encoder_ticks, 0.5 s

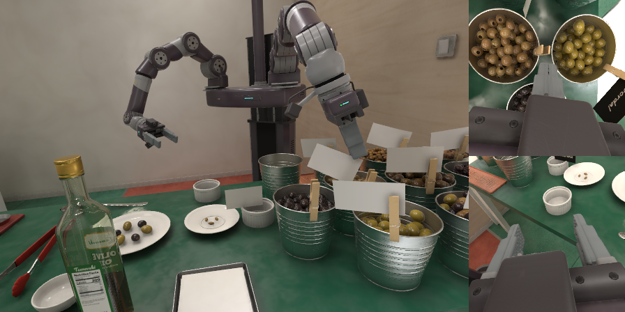R joints 17 51 48 57 -112 -78 24, 466 -100 168, 2 94 -34, 100 -3 -1, 68. L joints 33 72 -1 45 155 -63 -82, 511 577 218, -15 36 -92, 87 49 5, 0. Torso joints 765. Camera 1052 690 376, -75 -60 -29, -61 79 -7
2241,2632,2591,2695,772,1161,2325,68,2419,2862,2031,2560,3810,1333,1120,0,765

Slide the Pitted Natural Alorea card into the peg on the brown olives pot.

2241,2632,2591,2696,772,1161,2324,68,2394,2773,2060,2651,3804,1352,1159,1,765
